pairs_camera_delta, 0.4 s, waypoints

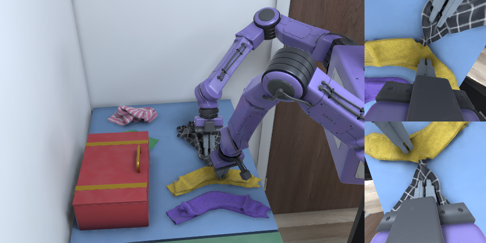R 93 104 1369, 2 98 18, -100 2 0, 9. L 124 168 1282, -12 59 80, 93 -21 29, 4. Base. Camera 890, -2 -82 -57

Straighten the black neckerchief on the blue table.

R: position x=-4 y=-7 z=-5 rotation rx=-0.4 ry=+0.0 rz=-0.6 | L: position x=+1 y=+9 z=+5 rotation rx=-0.3 ry=+0.3 rz=-0.4 grip=+3 | base forward=+0 left=+0 turn_left=+0.0
